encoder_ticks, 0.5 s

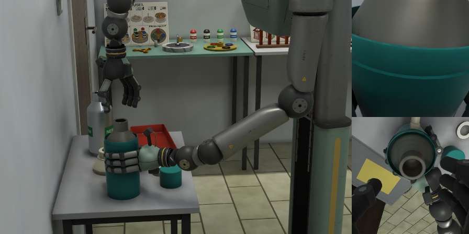R joints 97 1 -115 72 -68 14 -50, 574 11 294, 0 0 -100, -85 -53 0, 72, tips 0 -46 144, 23 44 146, 0 44 146, -23 44 146. L joints 0 0 -12 66 -25 17 80, 582 2 125, 81 -58 -9, -59 -81 0, 92, tips 0 56 146, 23 -54 147, 0 -54 147, -23 -55 147. Torso joints 896. Base. Camera 838 1660 801, -25 -92 -31, -96 26 -2
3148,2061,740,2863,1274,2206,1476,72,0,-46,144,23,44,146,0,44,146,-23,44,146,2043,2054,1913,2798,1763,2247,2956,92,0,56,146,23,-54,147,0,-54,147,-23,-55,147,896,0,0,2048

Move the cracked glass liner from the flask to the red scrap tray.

3092,2048,714,2829,1312,2175,1465,66,0,-43,145,23,42,146,0,41,146,-23,42,146,2043,2054,1913,2797,1762,2247,2956,78,0,24,144,23,-39,147,0,-36,147,-23,-34,147,896,0,0,2048
